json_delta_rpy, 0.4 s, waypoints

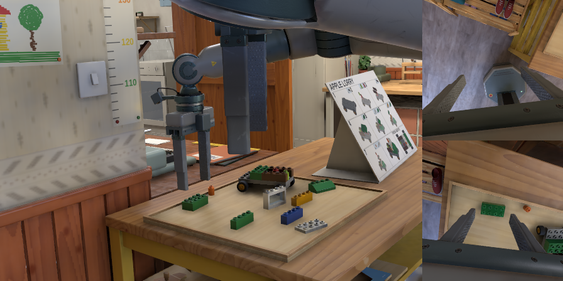R 740 -426 876, 0 0 -100, -34 -94 0, 80. L 515 87 1090, 0 0 -100, 0 -100 0, 128. Base. Camera 404 717 1212, 24 -95 -20, -97 -24 -5

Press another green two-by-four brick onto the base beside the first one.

{"right": {"position": {"x": 0.4, "y": -0.5, "z": -8.9}, "rotation": {"roll": 0.0, "pitch": -0.2, "yaw": 0.1}}, "left": {"position": {"x": 0.0, "y": 0.2, "z": -0.1}, "rotation": {"roll": -0.1, "pitch": 0.0, "yaw": 0.0}}, "base": {"forward": -0.1, "left": -0.1, "turn_left": 0.0}}
